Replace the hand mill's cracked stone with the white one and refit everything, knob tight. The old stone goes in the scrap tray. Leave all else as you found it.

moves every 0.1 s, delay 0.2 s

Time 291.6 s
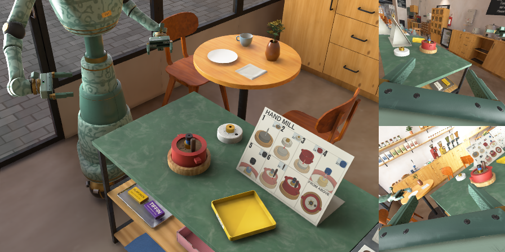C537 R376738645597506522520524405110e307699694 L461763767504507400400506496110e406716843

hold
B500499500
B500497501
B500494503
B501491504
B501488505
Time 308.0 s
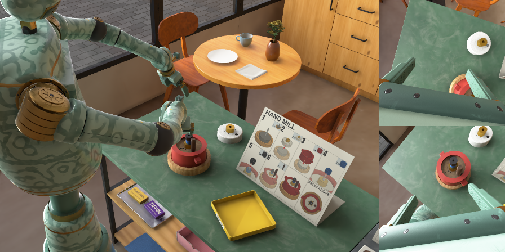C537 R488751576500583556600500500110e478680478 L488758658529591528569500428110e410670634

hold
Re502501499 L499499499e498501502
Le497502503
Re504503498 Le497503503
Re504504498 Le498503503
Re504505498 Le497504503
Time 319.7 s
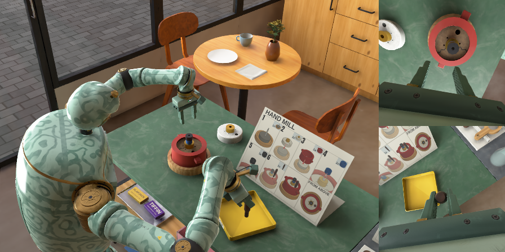C537 R553756481554583514523501403021e496721409 L500769612503600503410504457050e435732642

R513510464499512500500 L503507490498513502500
R508510477500507500500 L501506494499508501500
R503506489500504500500 L500504497
hold
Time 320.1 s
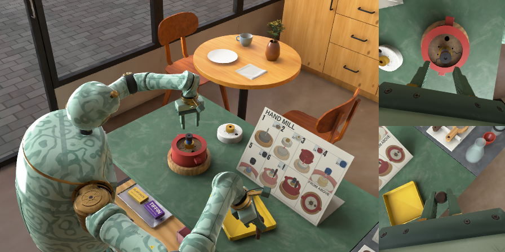C537 R558760467555583505508500400021e491723403 L501772608500600500404500473050e438735640

L500499500500500500500
hold
hold
hold
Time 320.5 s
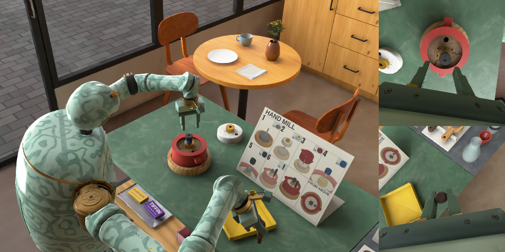C537 R558760467556583504507500400021e491723403 L501772608500600500404500473050e439735640

L499499500
hold
L499499500
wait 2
L497508496
L495517493
L496521495
L499522498e498518498
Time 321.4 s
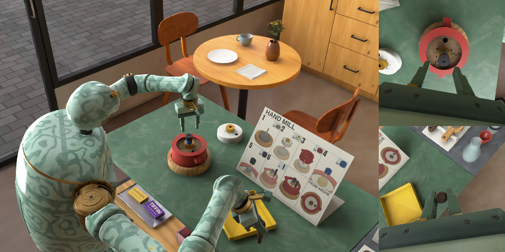C537 R558760467556583504507500400021e491723403 L500776606500600500404500473050e438738640

L500519499e499519497
L499514500e499516497
L499507501e499509498
L499502500
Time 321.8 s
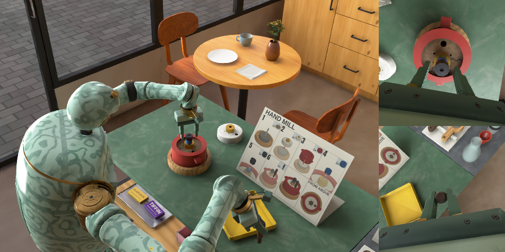C537 R558760467556583504507500400021e491723403 L500785606500600500404500473050e437745639

hold
hold
L499499500500500500460
L499499500500500500460
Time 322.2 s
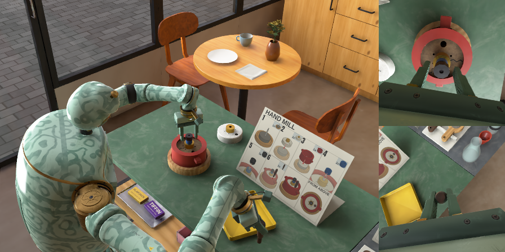C537 R558760467556583504507500400021e491723403 L500785606500600500404500473050e437746639

L499500500500500500467
hold
L499500500500496500500
L499499500500475500500
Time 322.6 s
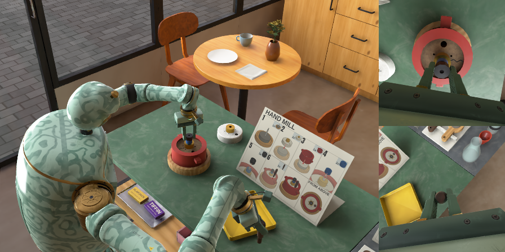C537 R558760467556583504507500400021e491723403 L500785606500600500404500473030e437746639

L499499500499453500500
L499499500499443499500
L499499500499440499500
L499499500499440500500
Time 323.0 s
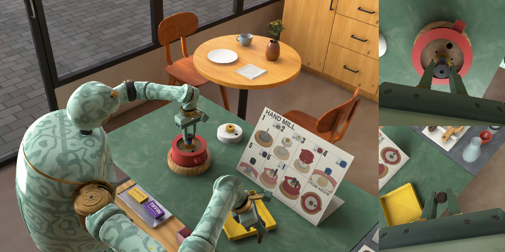C537 R558760467556583504507500400021e491723403 L500785606500600500443500418030e437742640

L500499500499441500500
L500499500499442500500
L500499500499442499500
L500499500499441499500
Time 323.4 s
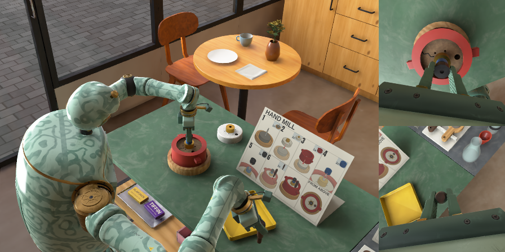C537 R558760467556583504507500400021e491723403 L500785606500600500530500405030e437736641

L500499500499441499500
L500499500499441499500
L500499500499441499500
L500499500499442499500
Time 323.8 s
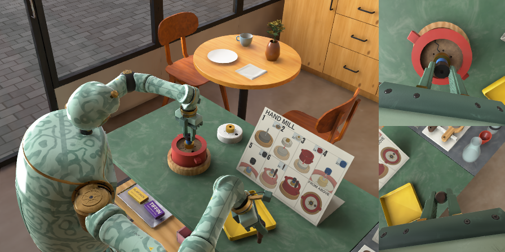C537 R558760467556583504507500400021e491723403 L500785606499600501589501454030e437731641

L500498500499442498500
L500498500499442498500
L500498500499442499500
L500498500500441499500
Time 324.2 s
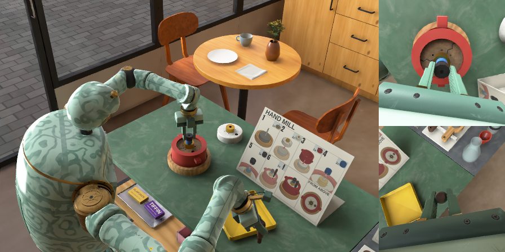C537 R558760467556583504507500400021e491723403 L500785606499600500586501551030e437727642

L500498500500441499500
L500498500499442499500
L500498500499442499500
L500498499500442499500
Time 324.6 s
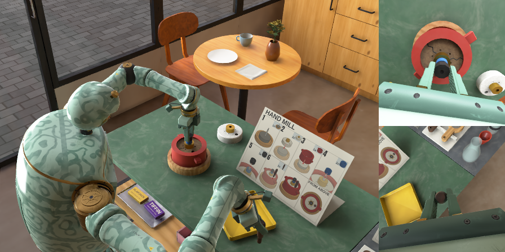C537 R558760467556583504507500400021e491723403 L500785606499600500514500599030e437722641

L500498499499442499500
L500498499499442499500
L500498499499442499500
L500498499499441499500e499485498
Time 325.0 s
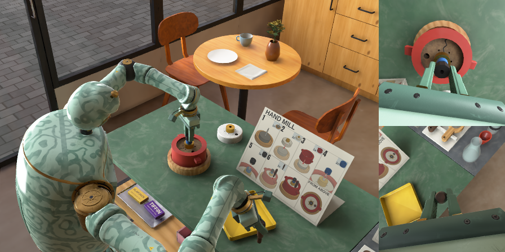C537 R558760467556583504507500400021e491723403 L500785606499600500440499580030e437718641

L500498499499441498500
L501498499499442498500
L501498499499446498500
L501498499499466498500
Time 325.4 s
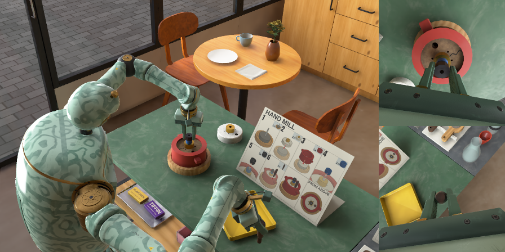C537 R558760467556583504507500400021e491723403 L499785606499600500400499493030e438712639

hold
hold
hold
L500499500500500500500
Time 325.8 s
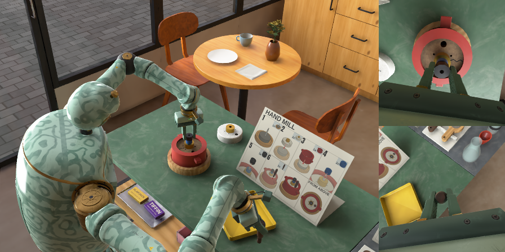C537 R558760467556583504507500400021e491723403 L499785606499600500404499473030e438710639

hold
hold
hold
L500500500500500500500
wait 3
L500500500500500500512
hold
hold
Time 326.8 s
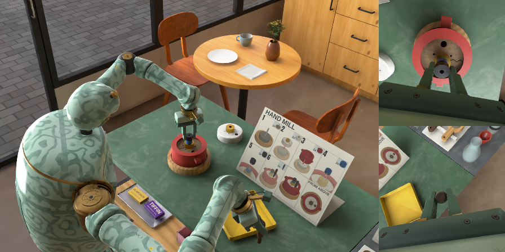C537 R558760467556583504507500400021e491723403 L500785606499600500404499472042e438710639

L499499500
L499499500500507499500
L500499499500529499500
L500499499501549500500
